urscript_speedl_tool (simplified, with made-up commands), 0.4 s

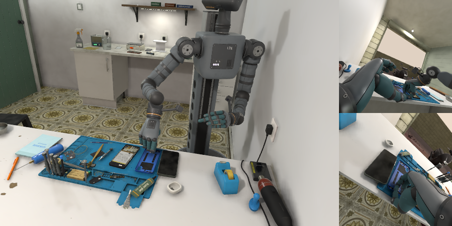R -39 559 785, 0 100 0, -18 0 -98, 0, tips 18 39 106, 20 51 107, 6 44 68, -9 41 61, -21 40 55. L 171 442 875, -97 14 -20, -8 60 80, 84, tips 15 2 125, 21 -96 125, 4 -96 125, -12 -97 122, -28 -97 106. Camera 558, 2 43 90, 100 -5 0

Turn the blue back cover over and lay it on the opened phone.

right: speedl(in_tool([0.000, 0.001, -0.012, 0.00, 0.00, 0.00]), a=5)
right: rq_move(255)
right: set_thumb([0.002, 0.007, -0.005])
right: set_index([0.001, -0.007, -0.005])
right: set_middle([0.000, 0.000, -0.005])
right: set_ring([-0.002, 0.002, -0.005])
right: set_little([-0.001, 0.001, -0.002])
left: speedl(in_tool([0.000, 0.000, 0.000, 0.00, 0.00, 0.00]), a=5)
left: rq_move(33)
left: set_thumb([0.000, 0.000, 0.000])
left: set_index([0.000, 0.000, 0.000])
left: set_middle([0.000, 0.000, 0.000])
left: set_ring([0.000, 0.000, 0.000])
left: set_little([0.000, 0.000, 0.000])
